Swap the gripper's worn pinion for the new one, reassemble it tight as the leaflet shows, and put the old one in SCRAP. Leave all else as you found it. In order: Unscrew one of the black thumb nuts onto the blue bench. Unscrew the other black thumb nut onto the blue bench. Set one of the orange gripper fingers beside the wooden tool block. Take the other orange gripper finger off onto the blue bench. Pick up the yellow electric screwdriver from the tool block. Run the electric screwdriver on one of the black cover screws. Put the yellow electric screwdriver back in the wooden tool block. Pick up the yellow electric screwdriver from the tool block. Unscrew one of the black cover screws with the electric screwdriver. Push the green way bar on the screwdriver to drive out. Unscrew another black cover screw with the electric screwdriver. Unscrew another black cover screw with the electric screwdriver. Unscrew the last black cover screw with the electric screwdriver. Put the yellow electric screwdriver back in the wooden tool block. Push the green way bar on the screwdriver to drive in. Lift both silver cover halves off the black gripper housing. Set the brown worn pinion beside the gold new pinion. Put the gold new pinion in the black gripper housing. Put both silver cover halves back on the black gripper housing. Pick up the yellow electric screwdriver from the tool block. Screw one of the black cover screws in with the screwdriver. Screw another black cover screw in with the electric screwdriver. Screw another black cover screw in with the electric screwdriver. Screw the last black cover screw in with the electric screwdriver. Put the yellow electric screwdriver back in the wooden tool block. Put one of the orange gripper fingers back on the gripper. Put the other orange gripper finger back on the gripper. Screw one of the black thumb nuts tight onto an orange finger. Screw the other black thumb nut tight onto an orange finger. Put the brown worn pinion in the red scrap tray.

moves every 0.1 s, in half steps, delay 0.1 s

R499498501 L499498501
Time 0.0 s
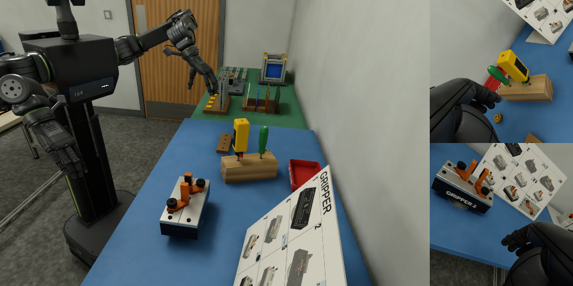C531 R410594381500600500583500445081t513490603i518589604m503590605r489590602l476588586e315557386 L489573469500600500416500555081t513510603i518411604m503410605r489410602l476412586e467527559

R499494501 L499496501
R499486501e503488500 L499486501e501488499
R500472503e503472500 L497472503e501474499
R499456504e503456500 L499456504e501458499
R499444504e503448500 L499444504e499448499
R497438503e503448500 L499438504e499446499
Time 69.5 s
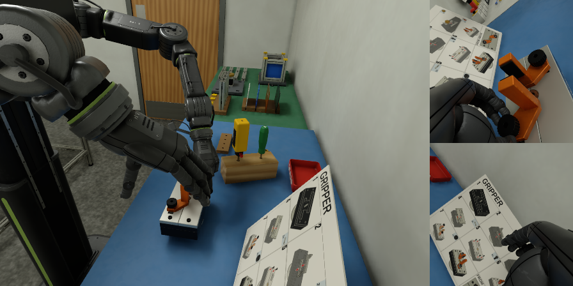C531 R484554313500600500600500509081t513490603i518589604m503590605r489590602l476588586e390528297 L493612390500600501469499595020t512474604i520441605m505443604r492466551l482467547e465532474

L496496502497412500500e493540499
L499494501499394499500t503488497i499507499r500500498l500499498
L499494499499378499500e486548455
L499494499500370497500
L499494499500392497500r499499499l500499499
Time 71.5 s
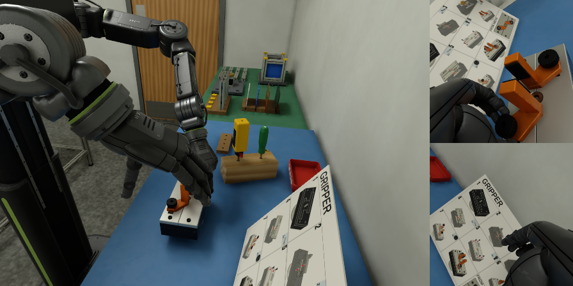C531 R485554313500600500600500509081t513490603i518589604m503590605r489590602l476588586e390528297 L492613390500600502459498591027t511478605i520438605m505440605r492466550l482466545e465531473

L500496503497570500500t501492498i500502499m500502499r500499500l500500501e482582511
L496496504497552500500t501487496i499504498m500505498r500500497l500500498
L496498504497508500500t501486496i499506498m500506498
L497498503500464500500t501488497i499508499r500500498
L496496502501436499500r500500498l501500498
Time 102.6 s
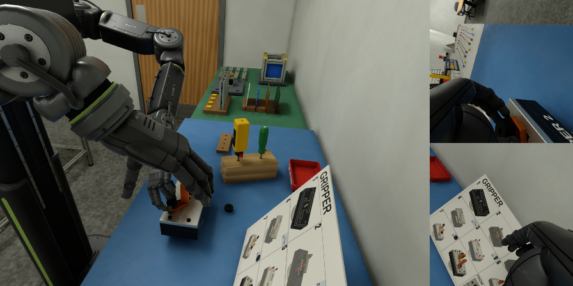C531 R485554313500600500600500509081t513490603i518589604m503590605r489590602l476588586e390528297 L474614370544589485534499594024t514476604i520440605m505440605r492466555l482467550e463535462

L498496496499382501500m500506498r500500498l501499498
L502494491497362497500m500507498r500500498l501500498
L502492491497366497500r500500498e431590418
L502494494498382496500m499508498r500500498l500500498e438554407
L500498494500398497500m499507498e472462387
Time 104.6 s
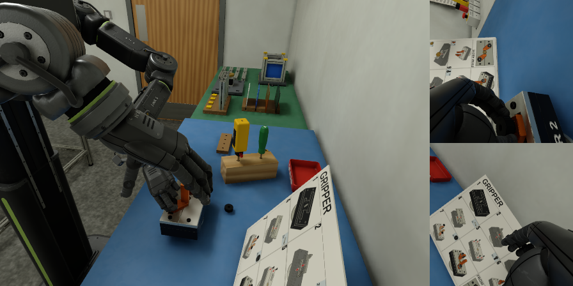C531 R484554314500600500600500509081t513490603i518589604m503590605r489590602l476588586e390528297 L474613369541589518461499592021t513474604i520441605m505440605r492466551l483467546e455555456

L500496497500420497500e495414391
L504494501500452494500r500499498l500499499
L504494504e499460465
hold
hold
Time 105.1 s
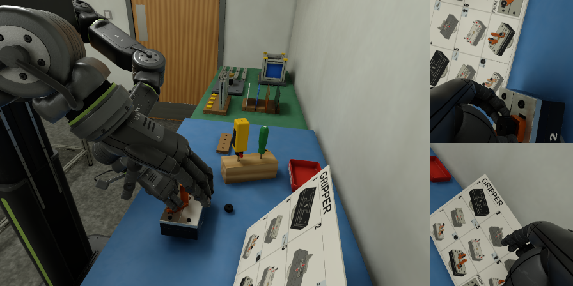C531 R485554313500600500600500509081t513490603i518589604m503590605r489590602l476588586e390528297 L474614369527589536420500560021t513474604i520441605m506440605r492466548l482466544e451547439

Lr499499499l500499499
L499498504500526500500t500494498i499503499m500503499r500500499e510510528
L495498506501572501500t499500500i500501500m500501500r500501500l500501500e523534579
L495498509501614501500t500501500i500499500m500499500r500500501l500501501e533542623
L497496513499638499500i500499500
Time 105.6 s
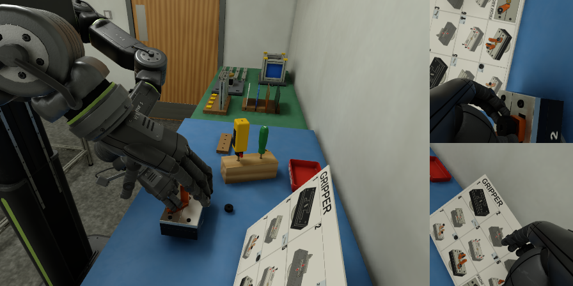C531 R485554313500600500600500509081t513490603i518589604m503590605r489590602l476588586e390528297 L474613369532589533429499571022t514475604i520441605m506440605r492465548l482465543e453548443

L498498514499644499500m500499500
L495500514497648500500e550400555
L499496510497618500500t499500500r500501507l501501506e539382510
L505492507494568500500t499494499i499503500m500504499r500501506l501501505e522414493
L501492501496502502500t500488497i499505500m500506499r500500502l500500502
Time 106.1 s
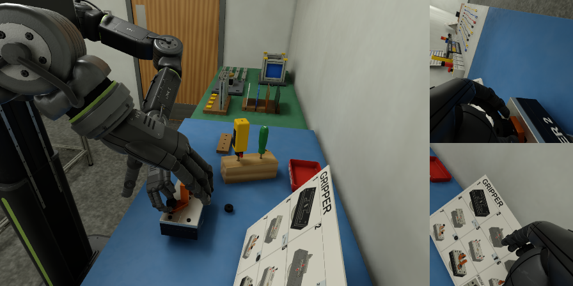C531 R485554314500600500600500509081t513490603i518589604m503590605r489590602l476588586e390528297 L473614370545589490525498597025t514476604i520439605m505439605r492466550l482467545e463539462

L496496496499438501500t500487496i499506499m500507498r500500498l500500498e477584511
L497496495500390500500t500486496
L501494493499364499500m499507498r500500498l501499498e444608445
L502492491496364496500i500505499r500500498l501499498e433596422
L502494494498380496500r500500498
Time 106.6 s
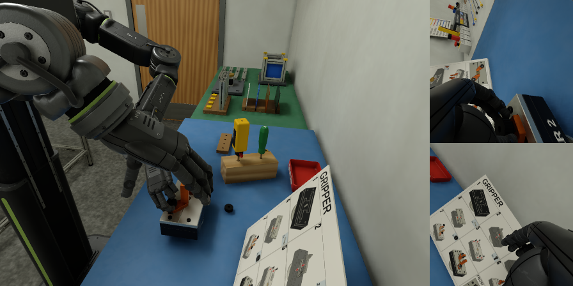C531 R485554314500600500600500509081t513490603i518589604m503590605r489590602l476588586e390528297 L474614369544590509483498599020t514473604i520442605m506440605r492466551l482467546e458551460

L500498494500398497500r500500498l500500498e464490396
L500496500500436497500t500492498i499503500m500504499l500500499e500426412
L500496506500510497500t500499500i499500500m500501500r500500501l500500501e526444491
L501496511500580497500t501501500i500499500m500499500e534496579
L500496516500626500500t501501500i500498500m500498500e541506619
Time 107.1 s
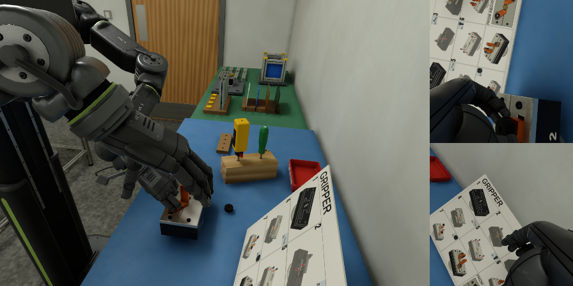C531 R485554313500600500600500509081t513490603i518589604m503590605r489590602l476588586e391528297 L474613368532589532430500571021t514475604i520442605m505440605r492466549l482466544e453550444

L498496517499642499500e545470609
L497498516499646499500e549412568
L498498511497628500500t498501500m500505500r500500505l500501505e542378516
L502494507496580502500t498501500m500505500e525408496
L501492501496516502500t498500500m501500500
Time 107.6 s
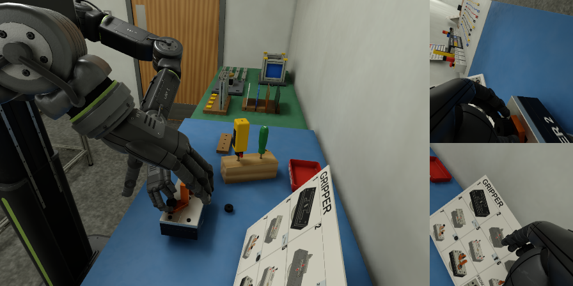C531 R485554314500600500600500509081t513490603i518589604m503590605r489590602l476588586e390528297 L473614370545589492522498598024t514476604i520440605m505439605r492466552l482467547e462540462

L497496497499448501500t500493498i500503500m500501499r499500500l500499500e482568511
L497496497500398500500t500487496i499505499m500504498r500500497l500500498
L501494493497368497500t501484496i499506499m500506498l501500498
L502492491496362496500t501487497m500507498l501500498e433602425
L502492491497376495500i499506499m499508498r500500498l501500498e431576412
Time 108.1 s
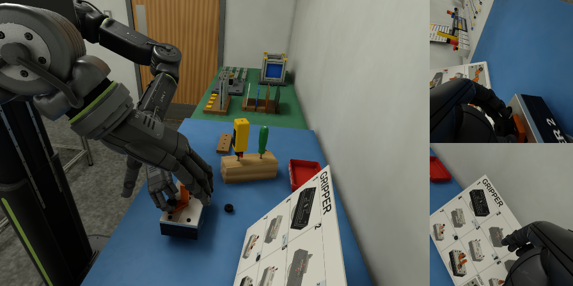C531 R485554314500600500600500509081t513490603i518589604m503590605r489590602l476588586e390528297 L474614370544590507487498599021t513474604i520441605m506439605r492466553l482467549e458550460

L498496493499392499500r500500498l500500498e460500395
L500496497500426497500t500491497i499504499m500504498l500500499e494428401
L500496506500500497500t501498500i500501500m501501500r500500501l500500501e526438480
L501494511500574497500t501501500i500499500m501499500e534490570
L497494516501624499500t501501500i500497500m500498500e541506619
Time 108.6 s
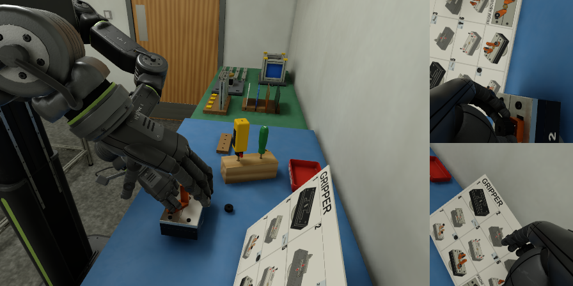C531 R485554313500600500600500509081t513490603i518589604m503590605r489590602l476588586e391528297 L474614368531589532429499570022t512475604i520442605m505440605r492466551l482467547e452550443

L498496517499642499500t500501500m500498500e545474612
L498498514499646499500e548418572
L499498510497630500500t499500500m500504500r500500503l500500502e542382522
L503494505496584502500
L503492503496524502500m500505500l500500502
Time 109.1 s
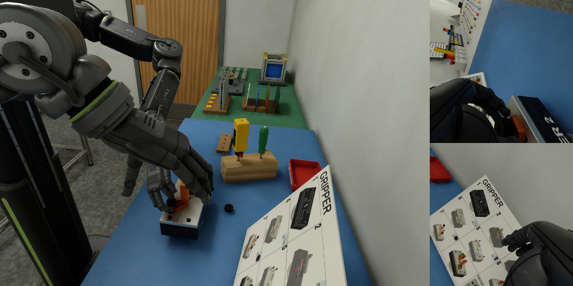C531 R485554314500600500600500509081t513490603i518589604m503590605r489590602l476588586e390528297 L474614370545589493520498598026t513477605i520439605m506438605r492466553l482467548e462541462

L497496497499456501500t500497499i500501500m499500500e484562512
L496496496500402500500t500490498i500503500m500502499r500500499l500500499
L501494496499368499500t501485496i500506499m500505498r500500497l500500498e449612461
L501492493496362496500t502485496i499506499m500507498e435602429
L501492493497374495500i499507498m499509497r500500498l501500498e433578413
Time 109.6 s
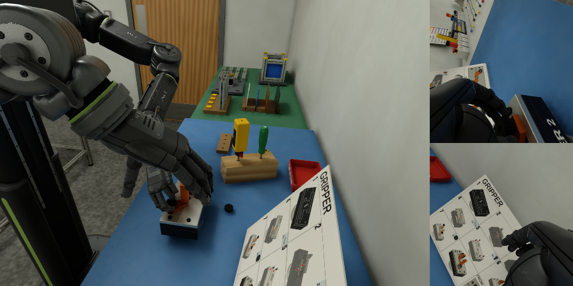C531 R485554314500600500600500509081t513490603i518589604m503590605r489590602l476588586e390528297 L474614370544590506489498599022t512474604i520441605m506440605r492466554l482467549e459550461

L497496492500392497500r500500498l501499498e454512398
L498496496500420497500t500490497i499505499m500506498l500500499e491432396
L500494503500494497500t500497499i500501500m500501500r500500501l500500501e522436469
L499494510500568497500t501500500i500499500m501499500e533486562
L498494514500620500500t501501500i500498500m500498500l500500501e539506615
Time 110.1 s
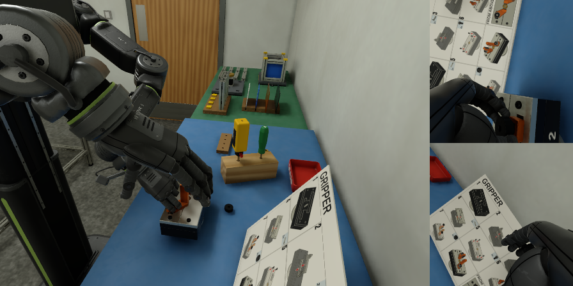C531 R485554313500600500600500509081t513490603i518589604m503590605r489590602l476588586e390528297 L474614369531589533429499570022t513475604i520441605m505441605r492466551l482467547e452550443

L497496516499640499500t500501500i500497500m500497500e545476612
L498498514499646499500e548422575
L498500511497634500500t499500500m500504500r499500503l500500502e544380523
L503494508497588500500t499500500e528400498
L504492504496530502500m500506500e510464501
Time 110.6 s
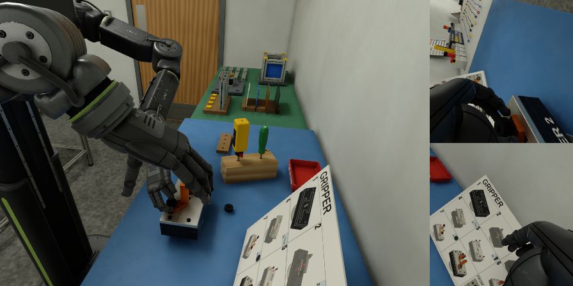C531 R485554314500600500600500509081t513490603i518589604m503590605r489590602l476588586e390528297 L473614370545589493519498598026t514476605i520438605m505438606r492466553l482467548e462541462

L499496499499460501500t500496499i500501500m500502499e487556512
L496496496499406501500t500489497i500504499m500503498r500500498l500500499
L500494494499372499500t501484495i499507499m500505497l500500498e450612463
L502492491496362496500r500500497l501500498e435602429
L502494491497372495500m499509497l501500498e431580412
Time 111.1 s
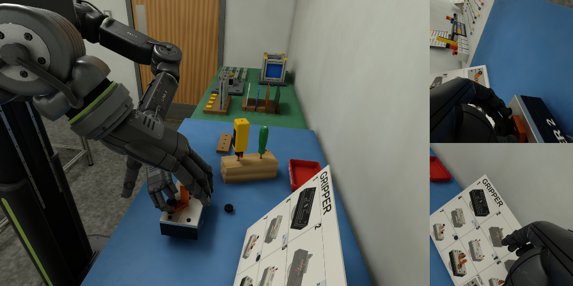C531 R485554314500600500600500509081t513490603i518589604m503590605r489590602l476588586e390528297 L474614370544590505491499600021t513474604i520441605m506439605r491466554l482467549e459549461

L499496492500390497500i499505499r500500498l501499498e450522400
L501496496501406499500r500500498e483434383
L503494500500436497500r500500498l500500498e501410405
L506492505500466494500
Lr500500498l500500498
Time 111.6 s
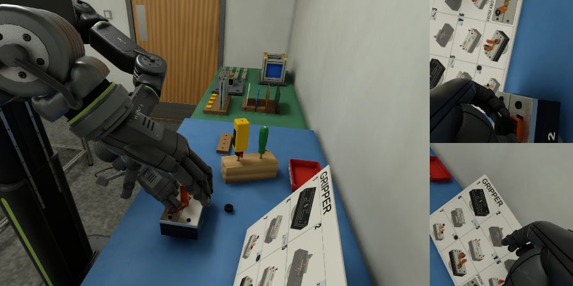C531 R485554313500600500600500509081t513490603i518589604m503590605r489590602l476588586e390528297 L474614368527589536421499561021t513473604i519441605m505440605r492467551l482466546e451547439

hold
hold
L499498504500500500500t499488497m500508498r500499498l500499499
hold
hold
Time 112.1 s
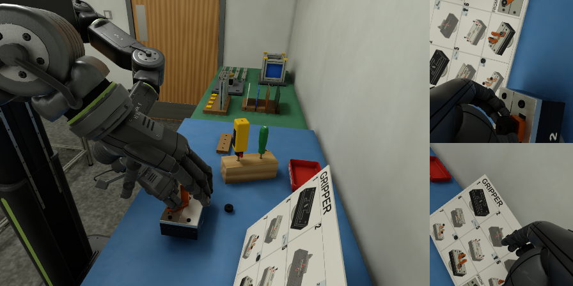C531 R485554313500600500600500509081t513490603i518589604m503590605r489590602l476588586e390528297 L474613369527589536420500559021t515473604i520441605m505440605r492466549l482466544e451547438

hold
L496498504500548500500t499490497i500504499m500507498r500499500e517524553
L496496507500596500500t499496499i500502500m500503499e529546609
L499496513499632499500t500501500i500499500m500499500r500501500e541532638
L500496516497642497500t500501500i500498500r500501500e544486622
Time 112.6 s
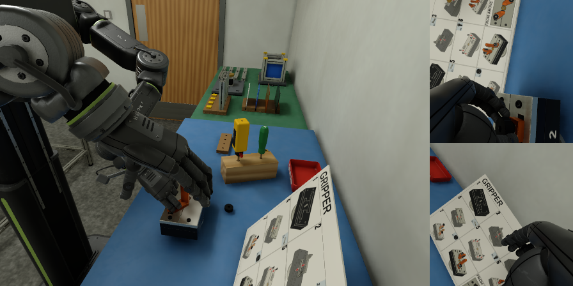C531 R485554313500600500600500509081t513490603i518589604m503590605r489590602l476588586e390528297 L474614369534589530436498577021t514474604i520441605m505440605r492465548l482465543e454550446

L498498514499646499500t500501500i500498500m500498500e549430584
L497498513499638501500t498498499m500502499r500500508l501502507e546380533
L503494508497594500500t499493498i500503500m500505499r500500507l501502506
L506492505496536502500t500487496i500506499m500508498r500499502l500501502
L499496499499466501500t500485496i499507499m500508498r500500498l500500498e488548511
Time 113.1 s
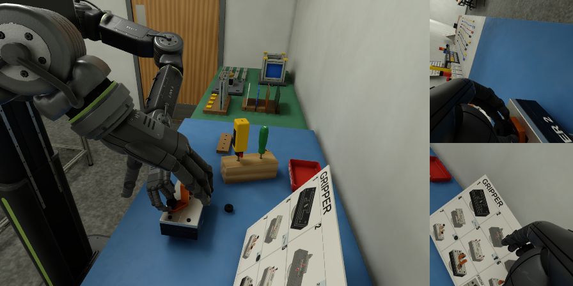C531 R485554313500600500600500509081t513490603i518589604m503590605r489590602l476588586e390528297 L474613370544589487530498595023t514475604i520439605m505440605r492466554l482467548e463537462

L497498495499412501500t498486496
L501496493499374499500i499503500r500500498l501499498e451614467
L504494493496360496500r500500498l501499498e436604430
L504494493497368495500r500500498e431582412
L502496494499384499500t498488496i500505499r500500498l500500498e453516394
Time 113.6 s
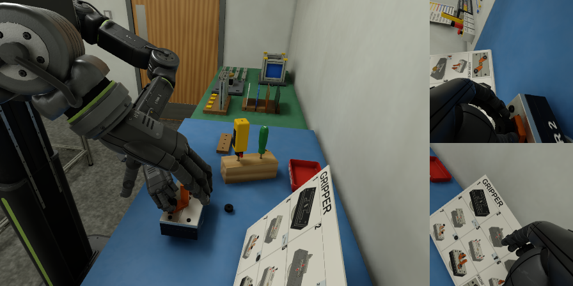C531 R484554314500600500600500509081t513490603i518589604m503590605r489590602l476588586e390528297 L474613369543589513473499596020t515473604i519442605m506440605r492466551l483466546e456553458

L501498499499414499500t498491497i500503499m499506498e489434392
L503496505500488497500t500498500i500501500m500502500r500500501l500500501e521434468
L501496511500566497500t501501500i500499500m500499500l500500501e532486560
L498496517501618499500i500498500m500498500e539506615
L500498518499640499500t499501500i500497500m500497500e545478612
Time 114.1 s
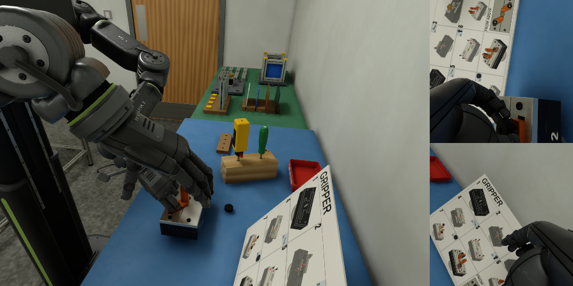C531 R485554313500600500600500509081t513490603i518589604m503590605r489590602l476588586e391528297 L474613368535589528438499579022t516475605i520442605m506440606r492466550l482466545e454550447

L497500516500646500500t499501500e549424578
L496498510499636501500t497501500m500504500r500500505l500501505e544380526
L500494506496590502500m500506500
L503492503496532502500m500506500
L496496499497462500500t499497499i500501500m500501499e487556512
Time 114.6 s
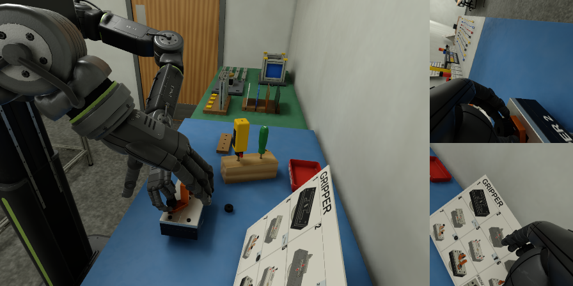C531 R485554313500600500600500509081t513490603i518589604m503590605r489590602l476588586e390528297 L474613370543589486533499594025t514477605i520439605m506441606r492466555l482467549e463535461

L494498498499406501500t500490497i500504499m499502498r500500499l500500499
L498494496497370500500t501484495i499507499m499505498r500500497l501500498e450616466
L501492493497362497500t503485496m499506498
L499492492497374495500m500507498r500500498l501500498
L497494492498390496500i499507499r500500498l500500498e452522401
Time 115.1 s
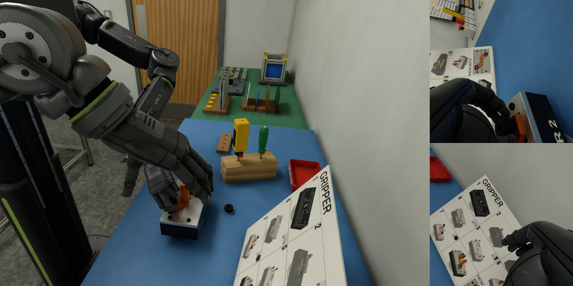C531 R485554314500600500600500509081t513490603i518589604m503590605r489590602l476588586e390528297 L474614370542590514470499595021t514474604i520441605m505440605r492466553l483467548e457552458

L497496495500416497500t500491497i499505499m500505498e482444393
L499496501500486497500t500497499i500501499m500502499r499500500l500500501e513444464
L501494508500562497500t501500500i500499500m500499500r500500501e530486553
L497494513500616500500t501501500i500498500m500498500e538510614
L497496516499638499500i500498500e544482616
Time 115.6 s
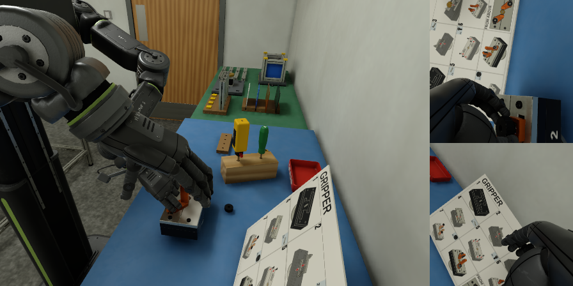C531 R485554313500600500600500509081t513490603i518589604m503590605r489590602l476588586e390528297 L474613369537589526445499583023t515476604i520440605m505440605r492466552l482467548e456551452

L497498516499646499500e549428581
L497500513500638500500t498500500m500503500r499500503l500500502
L502494507497594500500m500501500
L504492504496538502500t499494499i500503500m500504499r500500501l500500501
L499496499497468503500t500488497i499506499m500506498r500500498l500500498e489548512
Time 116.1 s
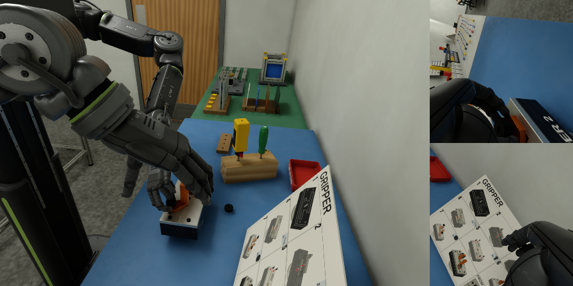C531 R485554313500600500600500509081t513490603i518589604m503590605r489590602l476588586e390528297 L474614370544589488530498595025t513476604i520438605m505439606r491466554l482467549e463537461

L494498498499412501500t501486496i499506499m500506498
L497496495499374499500t501486496i500505499m500507498r500500498l501500498e451618467
L501494493497360497500r500500498l501499498
L502494491498370496500r500500498
L499496492498388496500i499505499r500500498l500500498e449530401
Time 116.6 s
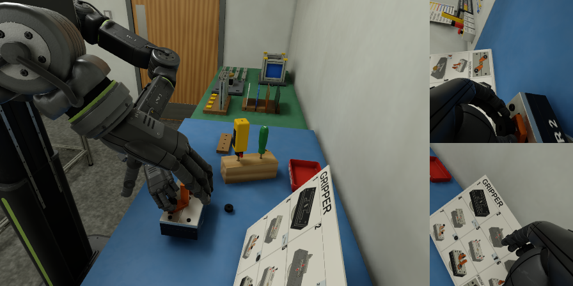C531 R485554314500600500600500509081t513490603i518589604m503590605r489590602l476588586e390528297 L474613369543589513473499596021t513474604i520441605m505440605r492467552l483467547e457552458

L498496496500410497500t501489497i499504499m500506498l500500499e479448391
L499496501500476497500t500496499i500501500m500502500r500499500e510442455
L501496508500554497500t501500500i500499500m500499500r500500501l500500501e528480546
L497496513500612500500t500501500i500498500m500499500e538510611
L497496516499638499500t500501500m500498500e544486616
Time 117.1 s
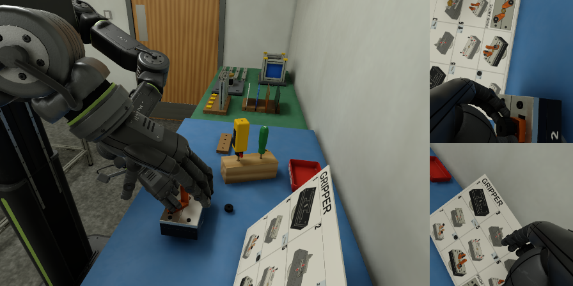C531 R485554313500600500600500509081t513490603i518589604m503590605r489590602l476588586e391528297 L474613369534589530436499577023t513476604i520441605m505440605r492466551l482467546e454550446

L497498516499644499500m500499500e548436585
L497500513499642501500i500499501m500503500r500500504l500500504e546382533
L501496508499600501500m500505500e531392501
L507492504496544502500t500496499i500501500m500502499
L500494500497472500500t500490497i499505499m500504498r500499499l500500499e492538509
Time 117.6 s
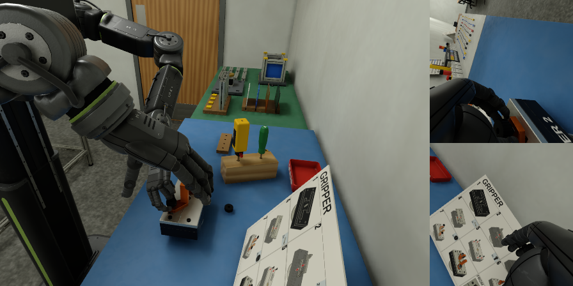C531 R485554314500600500600500509081t513490603i518589604m503590605r489590602l476588586e390528297 L474614370544589488530498595025t513477604i520438606m505440606r492467554l482467549e463537462

L497496497499414501500t501485495i499507498m500505497r500500497l501500498
L498494496499376499500t500487496
L502492491497360497500m499507498r500500498l501500498
L502494491497370495500m499508498r500500498l500500498
L501494493498386496500i499506499r500500498l500500498e447534403
